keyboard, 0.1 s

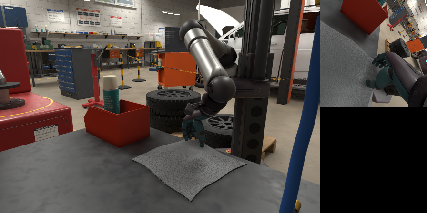R 120 322 734, 10 99 10, -56 -2 82, 57, tips 15 11 124, 21 83 125, 4 83 125, -13 83 122, -27 85 109. Camera 346, 0 26 97, 100 0 0

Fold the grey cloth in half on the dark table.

> d1
